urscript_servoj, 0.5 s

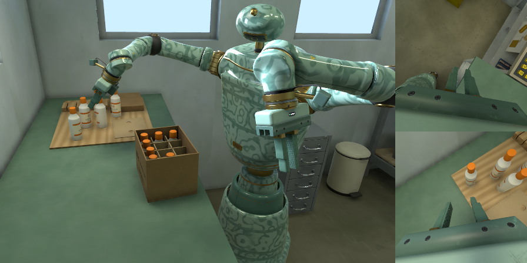R joints 119 42 -107 91 -142 101 -123, 641 -315 201, 44 -36 -82, -62 -79 1, 44. L joints 156 65 -130 97 146 -138 164, 457 487 294, -1 35 -94, 100 0 -1, 16. Torso joints 260. Base. Camera 919 825 617, -51 -75 -43, -84 55 4
servoj([2.0829, 0.7336, -1.8652, 1.5857, -2.4837, 1.7552, -2.1526]) # right
rq_move(154) # right
servoj([2.7236, 1.1261, -2.2674, 1.6875, 2.5435, -2.4083, 2.8594]) # left
rq_move(218) # left
set_torso([0.260])
set_base([0.000, 0.000, 0.0000])

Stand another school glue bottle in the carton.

servoj([2.0276, 0.7553, -1.8566, 1.2696, -2.4571, 1.5713, -2.2990]) # right
